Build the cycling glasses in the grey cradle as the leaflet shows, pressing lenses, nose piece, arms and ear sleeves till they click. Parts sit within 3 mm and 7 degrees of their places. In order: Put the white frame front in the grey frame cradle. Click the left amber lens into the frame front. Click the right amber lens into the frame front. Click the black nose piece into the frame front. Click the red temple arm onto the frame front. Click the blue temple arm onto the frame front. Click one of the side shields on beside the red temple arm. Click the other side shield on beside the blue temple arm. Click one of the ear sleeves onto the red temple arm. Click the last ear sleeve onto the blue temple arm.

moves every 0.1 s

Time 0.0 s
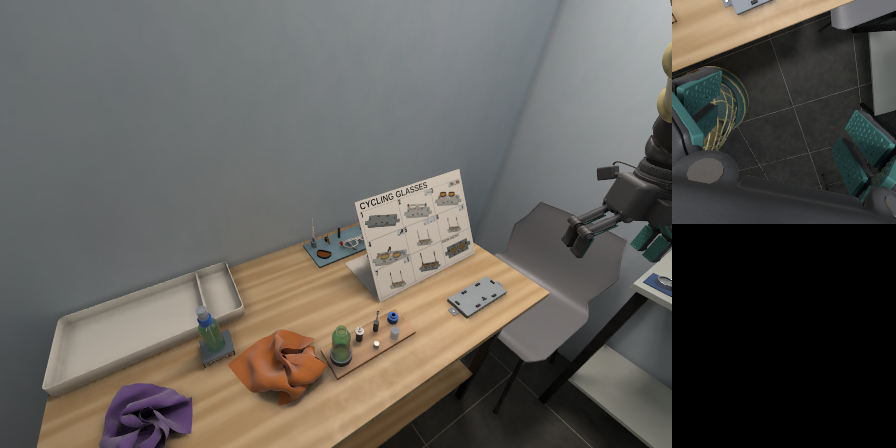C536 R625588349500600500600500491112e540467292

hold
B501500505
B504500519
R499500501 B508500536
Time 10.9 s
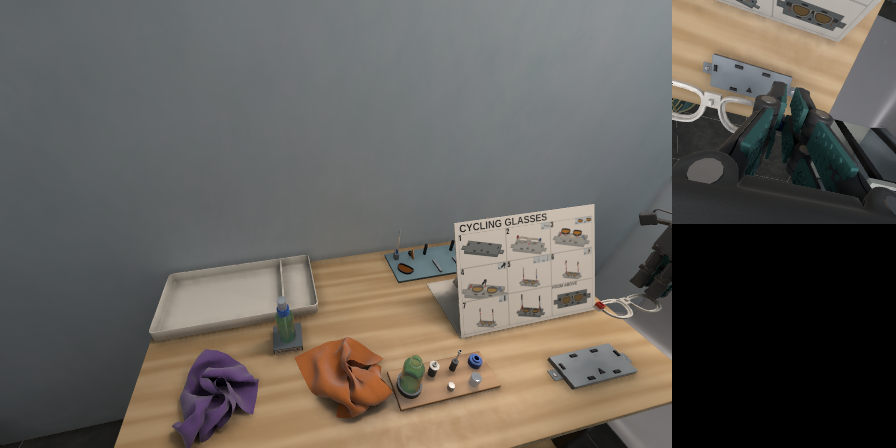C536 R666616352500600500598500520008e592478302

R507552489e528521513
R505552492e528522513
R504551495e527524514
R502549496e525526514
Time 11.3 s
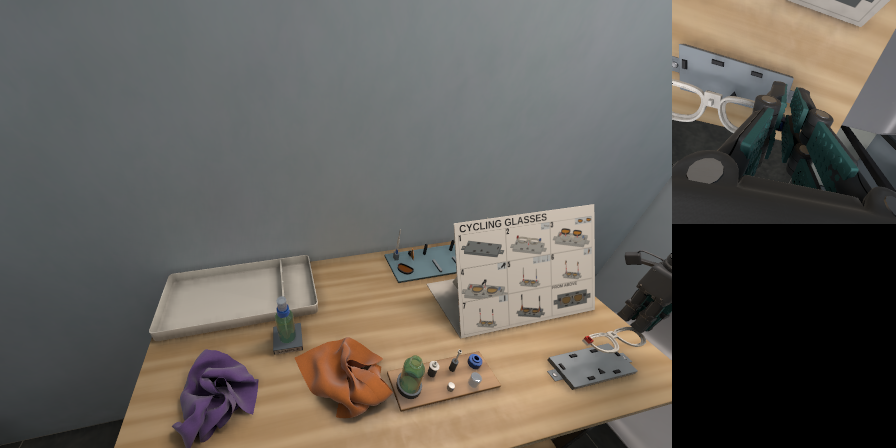C536 R669639348500600500598500521008e604488308

R500540498
R499527499
R499513500
hold
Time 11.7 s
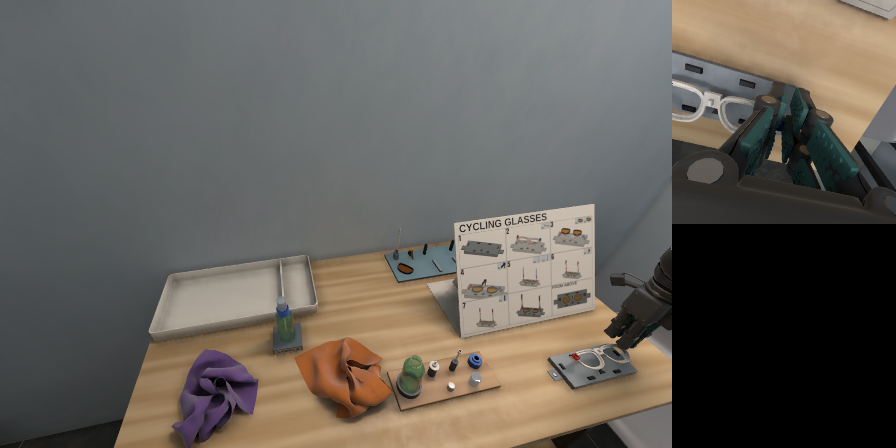C536 R669653347500600500598500520008e610495312

hold
R498504499
R497510500
R497512500
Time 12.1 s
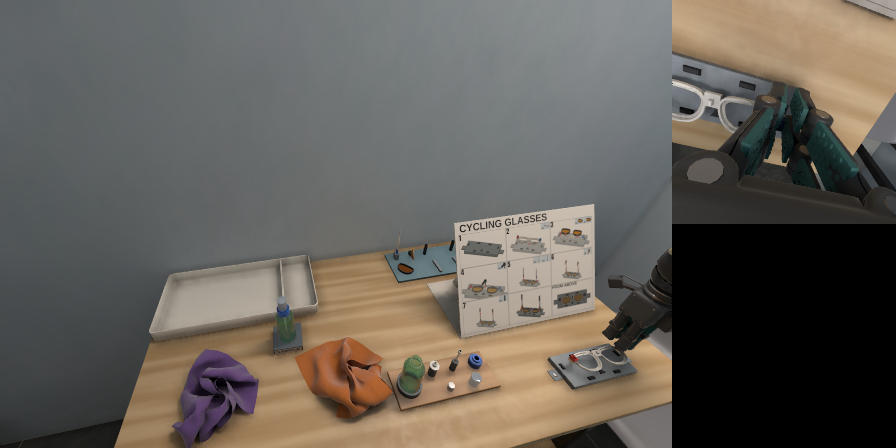C536 R669655347500600500598500520008e611497312

R497510500
R498507500
R499505500
R499504500
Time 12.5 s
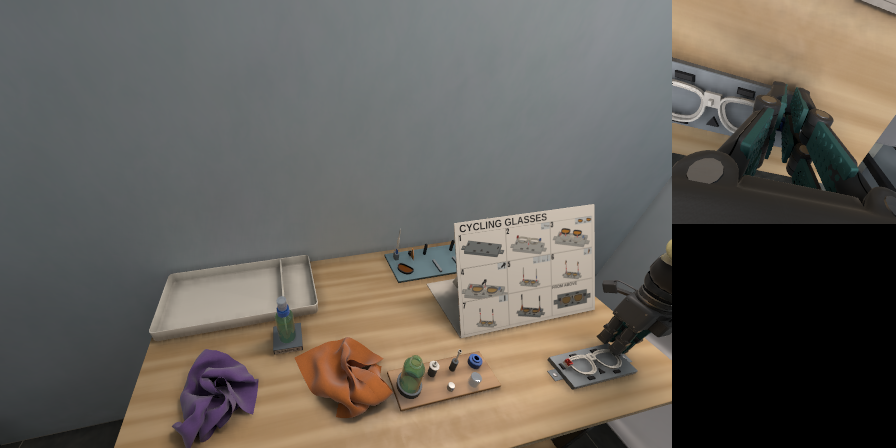C536 R668658348500600500598500520008e613499313

R500504500
hold
hold
hold
R499500500500500500514
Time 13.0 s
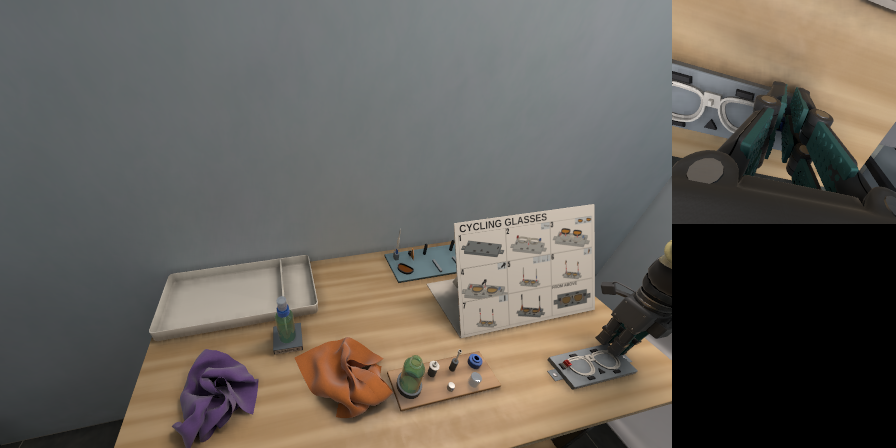C536 R668660348500600500598500520008e614500314

hold
hold
R500499500
hold
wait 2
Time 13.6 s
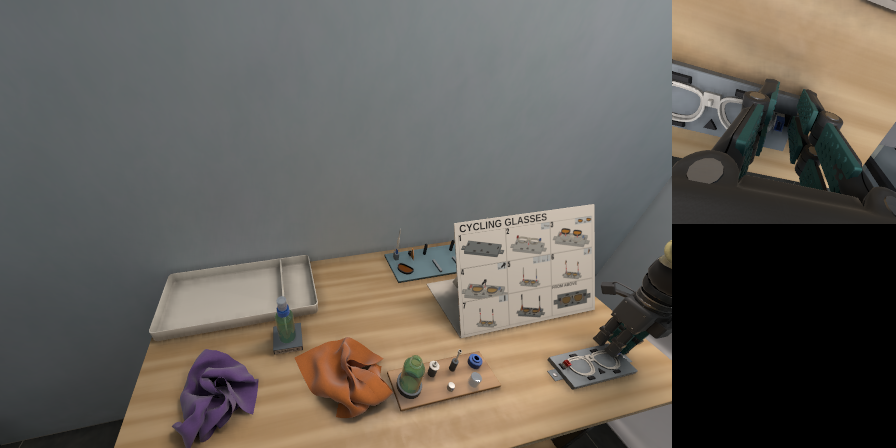C536 R668660348500600500598500520022e613500314

R499488500500500500526
R499475500
R498460500e479476490
R496451501e473472487
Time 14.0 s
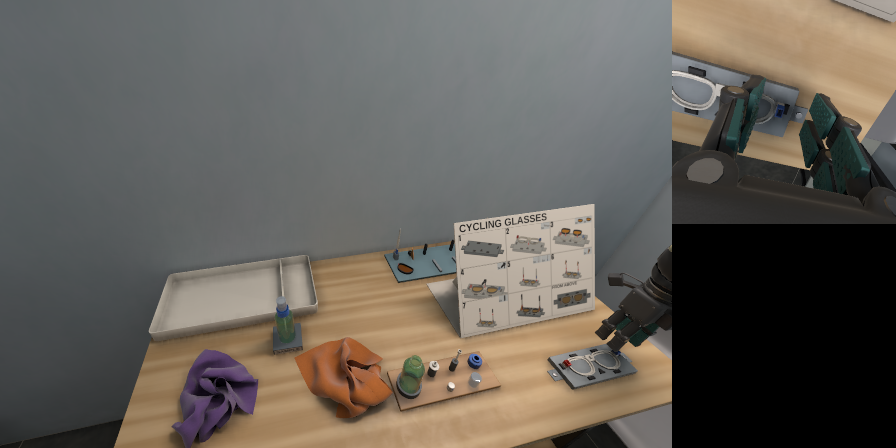C536 R668650348500600501598500520048e608493311

R493447503500499499500e471471485
R491448504500498500500e470472485
R489448506500498500500
R486449509499498500500
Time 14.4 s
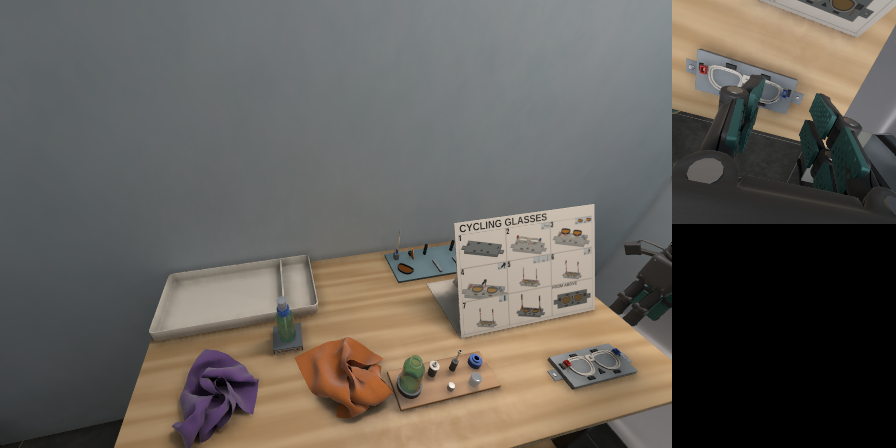C536 R664627349500600501597499523048e596481303

R483451511499497500500
R479453513500496500500e468481488
R475455515500495500500e466484489
R472458517499495500500e467486490
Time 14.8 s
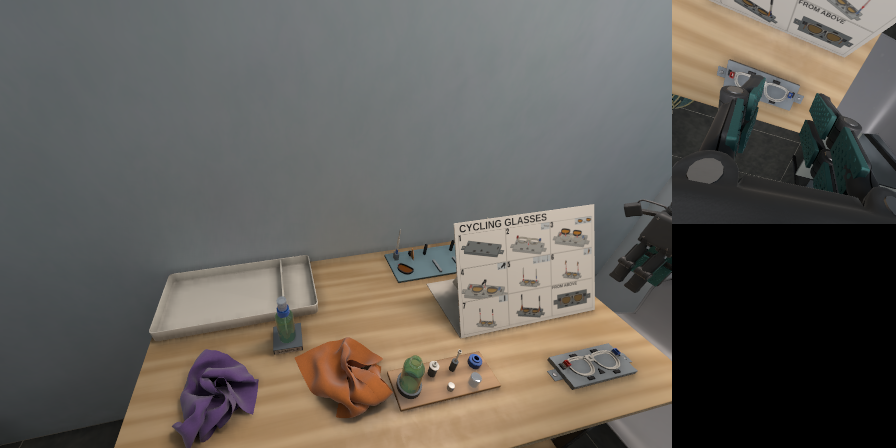C536 R656606355501600501596499528048e581472298

R468462520499494501500e469488491
R466466521500493501500
R464469523500493500500
R461473524500493500500
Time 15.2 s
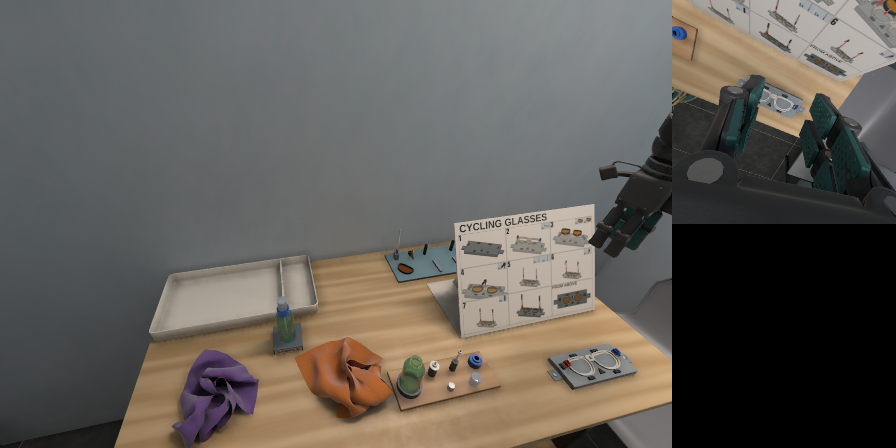C536 R641591364501600501593499537048e567467294

R458477525500493501500e473497498
R457481526500492501500
R457485527500492500500
R457487527500492500500
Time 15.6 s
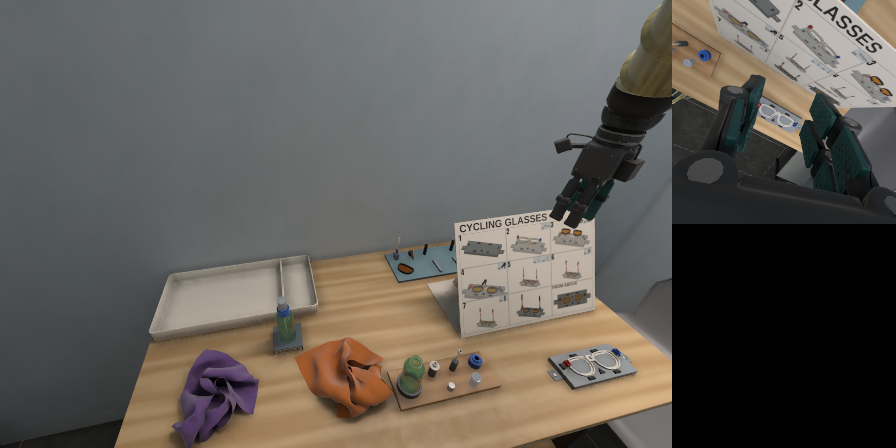C536 R622582376501600501588499548048e555466293

R456490527500492501500e479503504
R455492528500492501500
R454497528500491500500
R454500528500491500500
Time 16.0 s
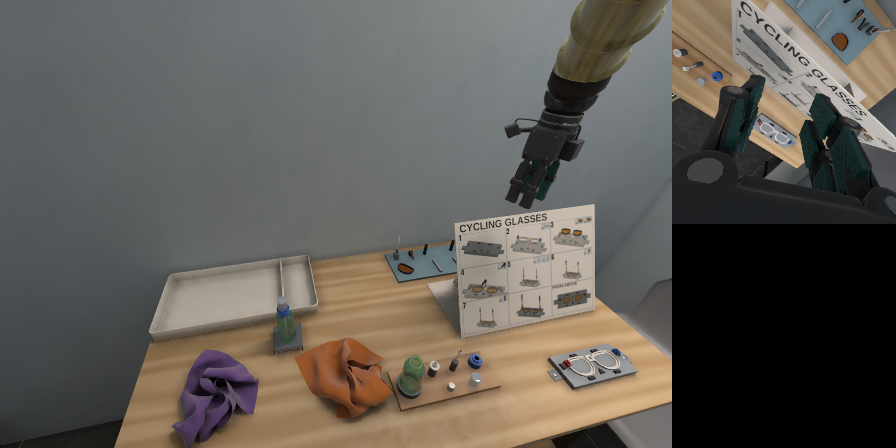C536 R603578388501600500581499559048e546468295

R455505527500492501500e483509511
R456510528500492501500e483511513
R457516527500492500500e486512515
R459522525500492500500
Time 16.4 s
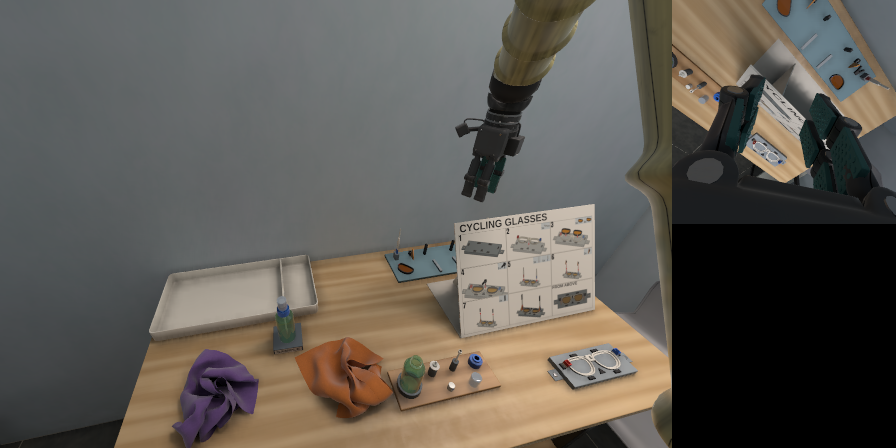C536 R583582400501600500573500569048e538473301

R463529523501493501500e504511516
R467535521501494501500e507512518
R472539518501495501500e500516521
R474543516501495500500
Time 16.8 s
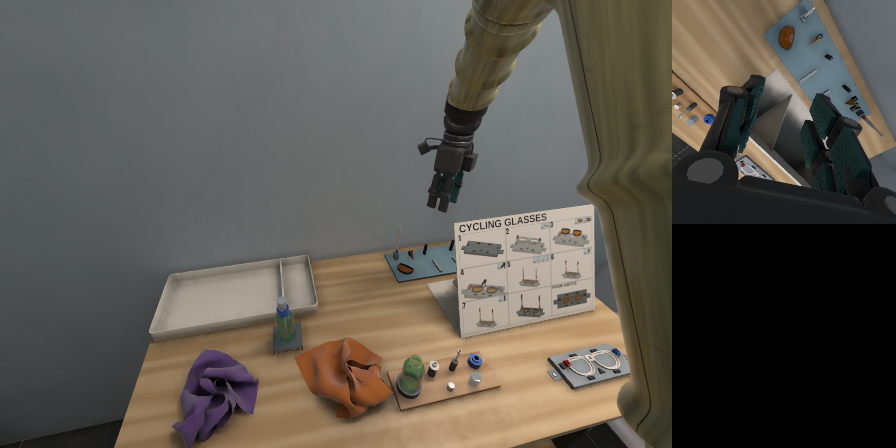C536 R568597409500600500566500575048e537479309

R478547513500496500500e505519523
R483549510500497500500e513519523
R488551508501497501500e510521523
R490551507
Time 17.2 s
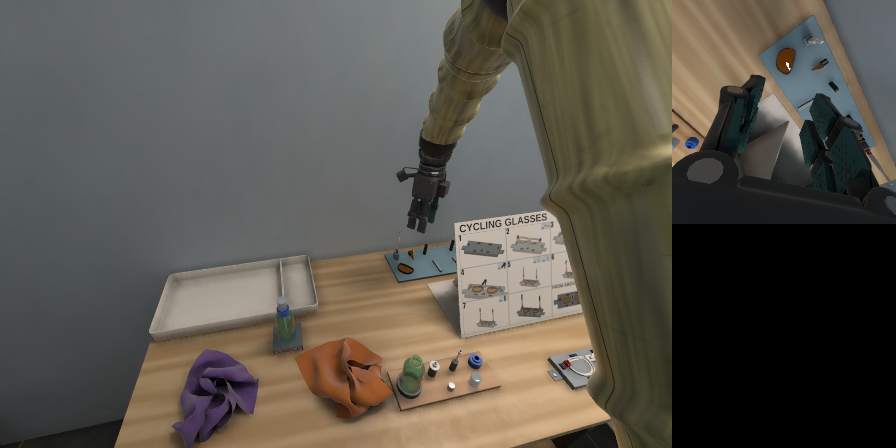C536 R560618414500600500561500579048e539489320

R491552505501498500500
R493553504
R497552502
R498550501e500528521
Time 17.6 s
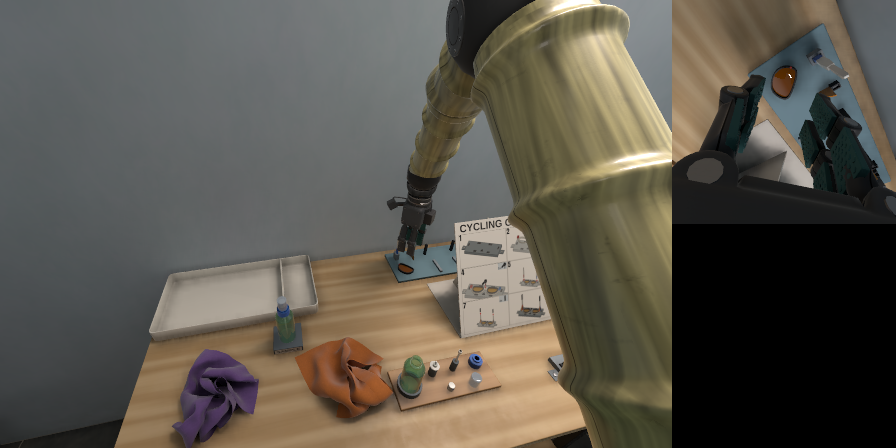C536 R557641416500600500560500580048e541500330

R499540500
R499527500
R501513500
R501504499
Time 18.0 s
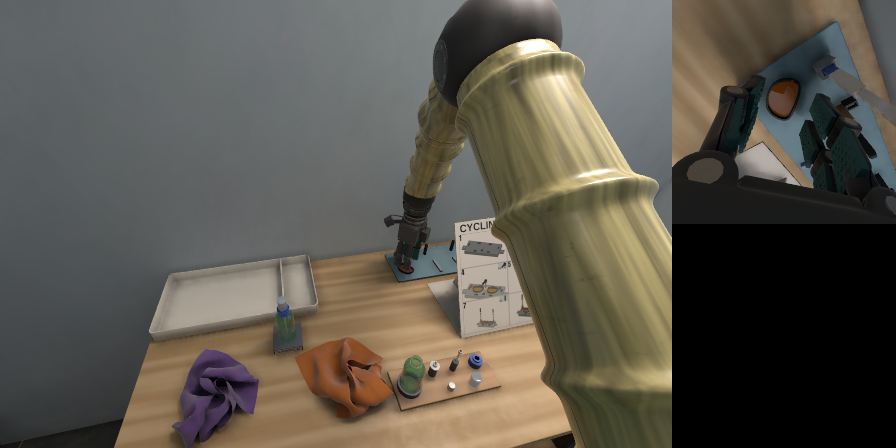C536 R556654416500600500560500580048e541508336

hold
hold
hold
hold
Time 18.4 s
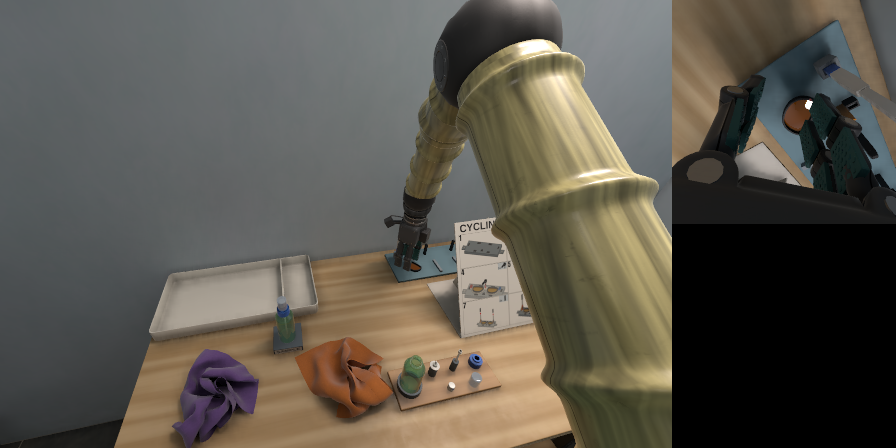C536 R556654416500600500560499580048e541508336

R505499501
R510499503
R511499503
R509499503
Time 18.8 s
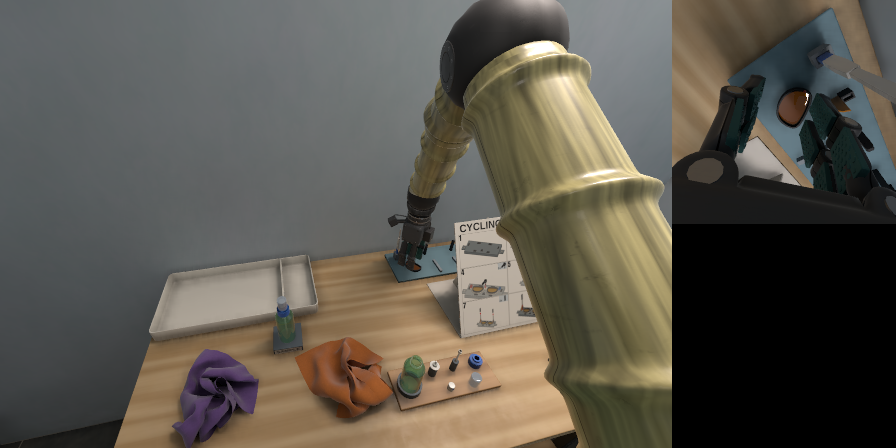C536 R560654417500600500560499580048e543508336

R505499502500501500500
hold
hold
R501491499
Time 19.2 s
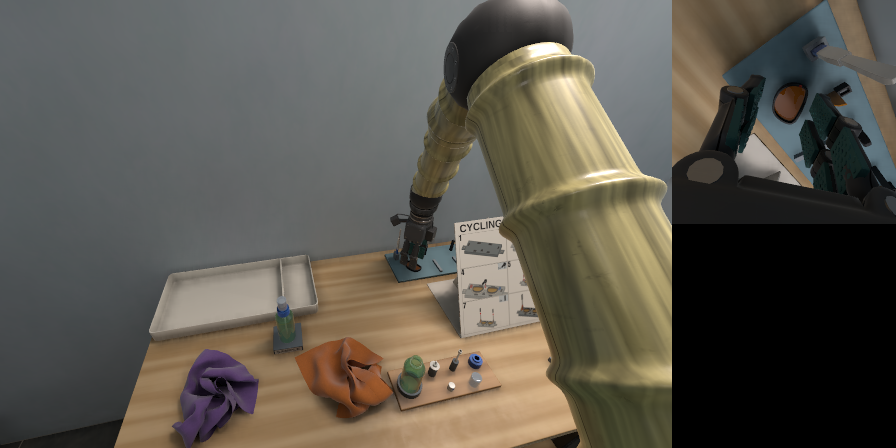C536 R561654418500600500561500579048e544509337

R503484499
R508488498500502500500
R512499496500504500500
R511509497
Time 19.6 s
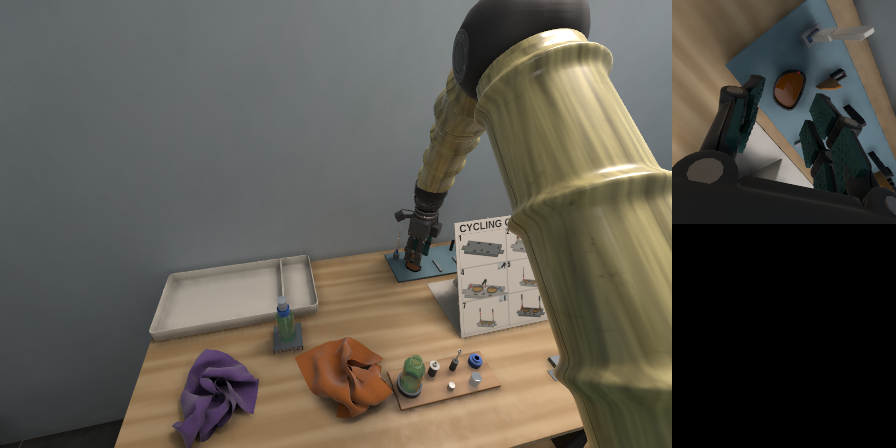C536 R564650417500600500563499577048e546506335

R507513498500502500500
R503509499
hold
hold
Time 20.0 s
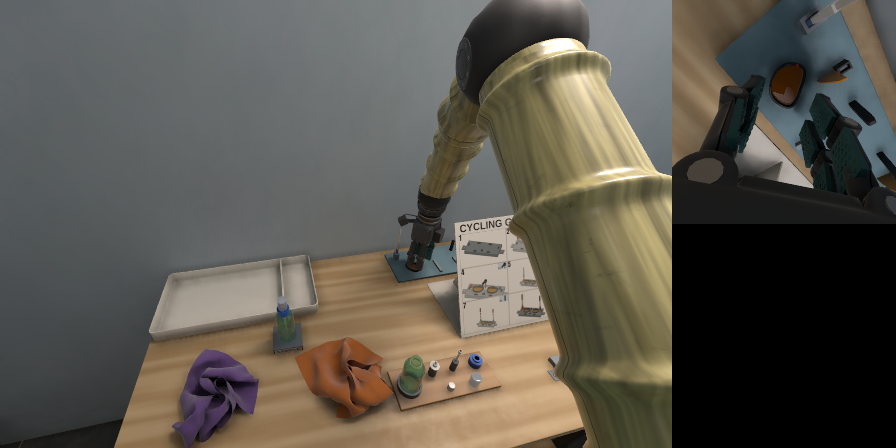C536 R566654416500600500565500576048e547508336

R500500499
hold
R500500500
R500501500
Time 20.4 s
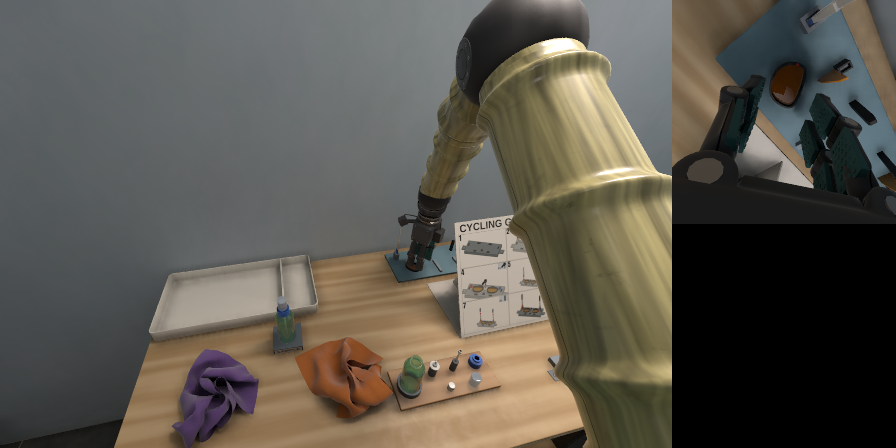C536 R566654416500600500565499576048e547508336

R499508499e498505504
R499516499e498510506
R499517500e500510506
R499513500e501508505
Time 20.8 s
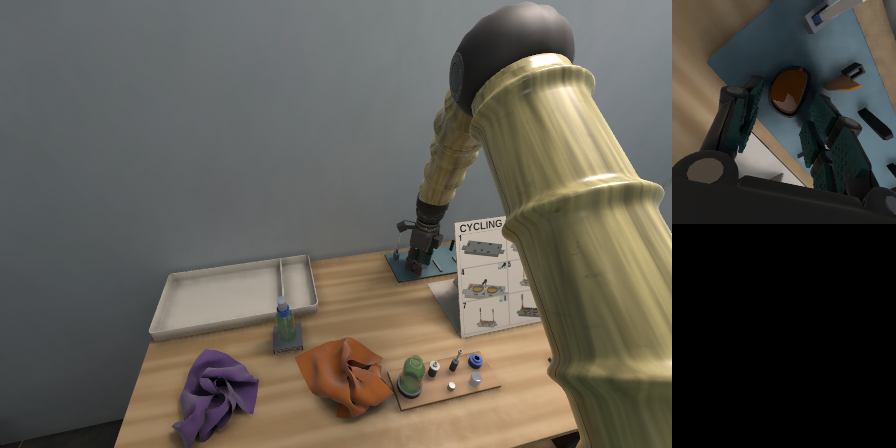C536 R566660416500600500565500576048e547511338

R499506500e501504503
Re500501501
R500499500
hold
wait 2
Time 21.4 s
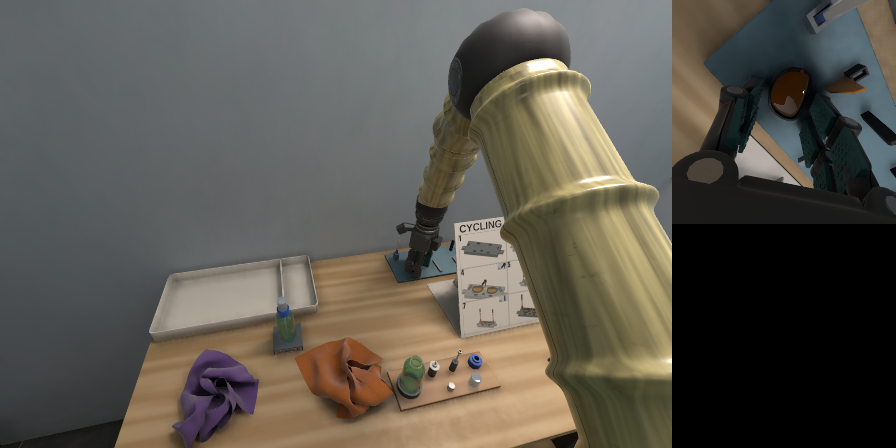C536 R566661416500600500565500576048e547512339

R500500500500500500480
hold
hold
hold
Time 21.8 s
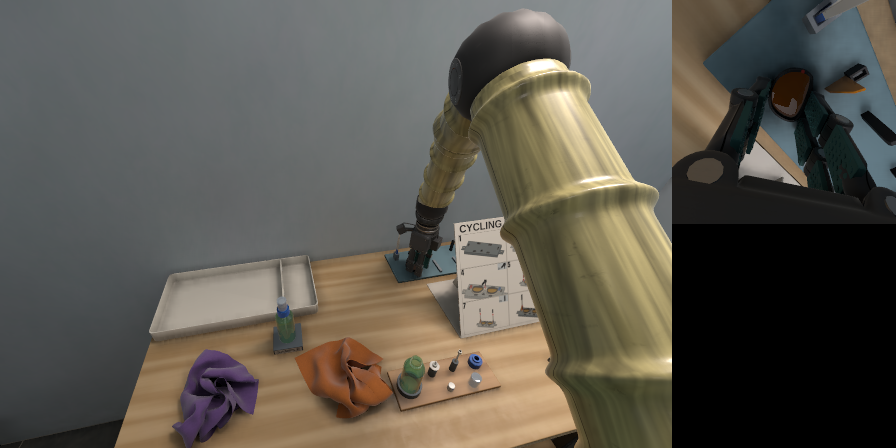C536 R566661416500600500565500576036e547513339

hold
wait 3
R499488500
R499475500
R500461499
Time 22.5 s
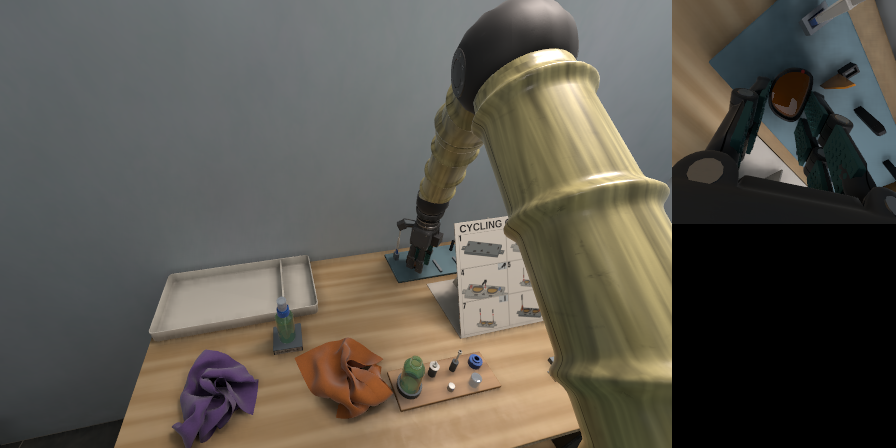C536 R566656416500600501565499576036e547509337

R500452498e495473480
R500447500e493471478
R499446500e494473478
R499446500e495474478
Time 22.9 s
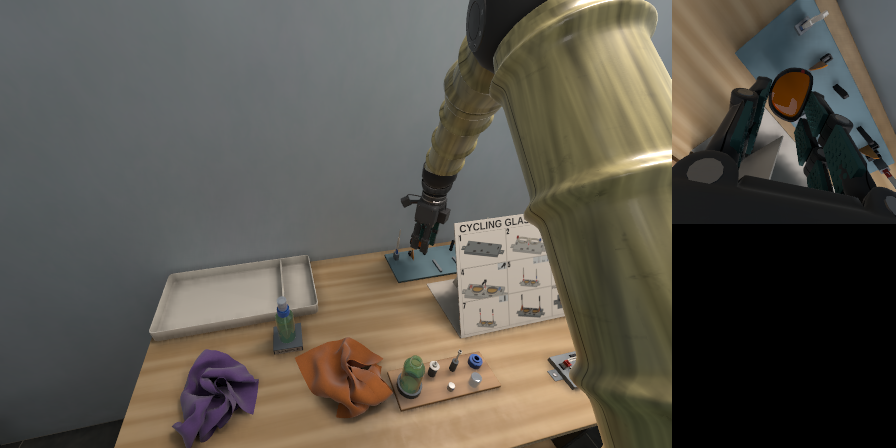C536 R566634416500600501565499576036e545496328

R499447499e496476478
R496452496500499500500e495477478
R491460490500498500500e493478477
R483473479499495500500e490478476
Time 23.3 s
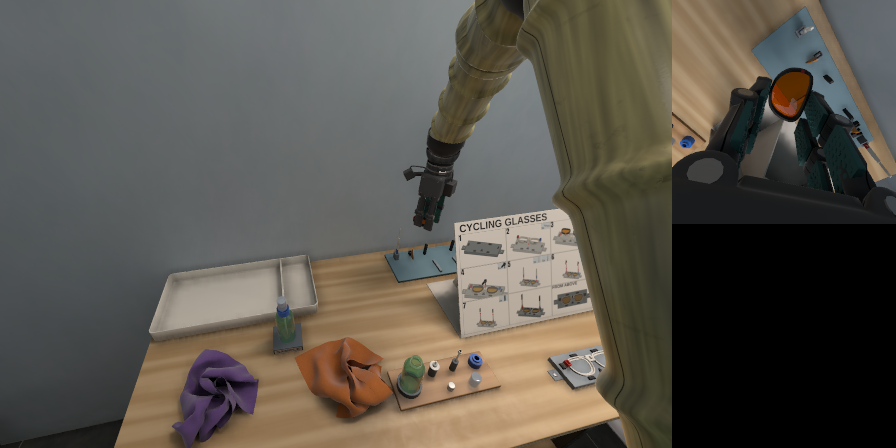C536 R564613414500600501563499577036e542485317

R476485469499492500500e488478474
R476498460499491500500e489479473
R480505453499491500500e493480473
R491509450499491500500e501480474
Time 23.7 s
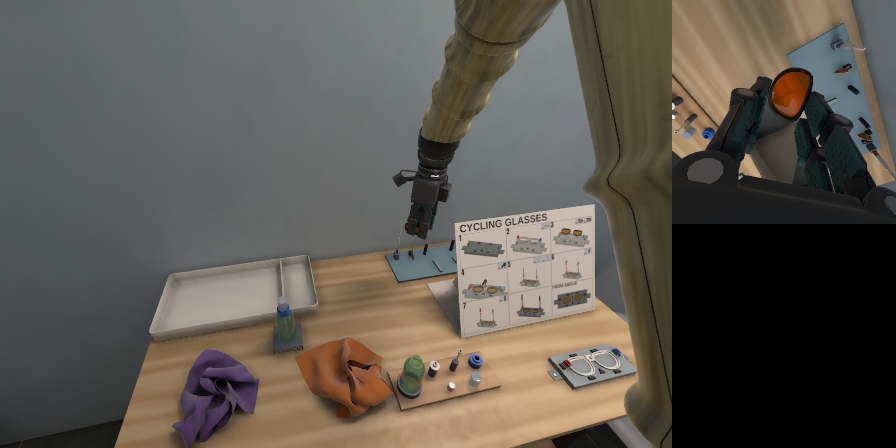C536 R555611397501600501553499585036e538476305

R502509449499490501500e510481475
R515509451499490501500
R525509455499490500500
R534509460499490500500
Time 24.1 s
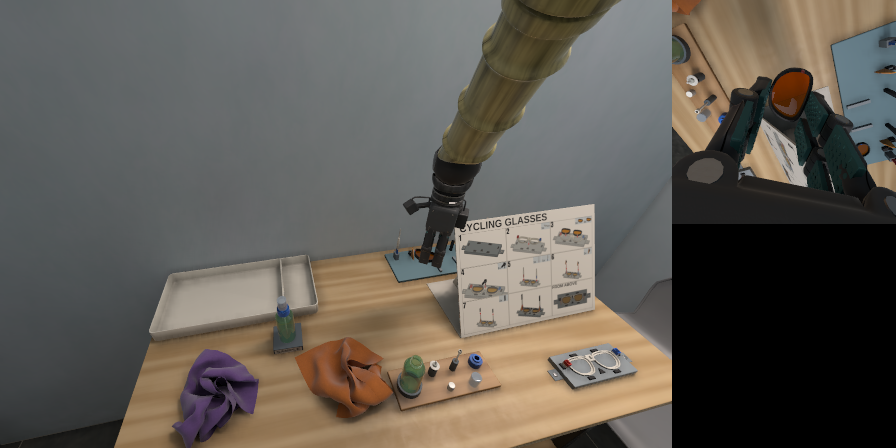C536 R560615376500600500539500592036e545468295

R539509465499490500500
R543509469499491500500
R546509472500491499500e533496492
R546509475500490499500
